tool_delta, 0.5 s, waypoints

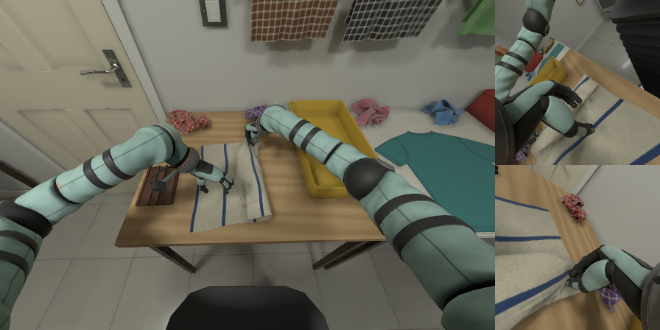R 17 502 511, 0 100 0, -58 0 82, 3, tips 13 30 105, 17 44 103, 3 48 105. L -89 444 262, 1 100 0, -100 1 -1, 44, tips 12 -11 104, 18 -67 106, 3 -67 105. Base. Head 0 43. Camera 543, 0 78 62, 100 0 0

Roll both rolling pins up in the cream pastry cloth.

R513526512500500500505t500500500i501511504m500501500 L500500500500500500501t500500500i500500500m500500500 B500500500
